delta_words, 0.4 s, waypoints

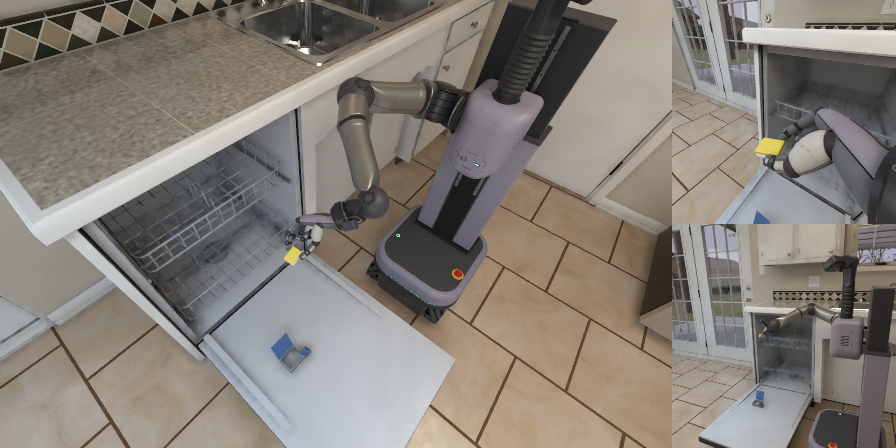R -64 586 386, -44 69 -57, -84 -10 53, 13, tips 12 21 104, 13 56 105, 5 37 56, -9 35 49. Camera 1361, 3 78 62, 100 -4 0

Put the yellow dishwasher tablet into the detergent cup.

R right 1 down 102 close 13t500504499i500496499m500500500r500500500
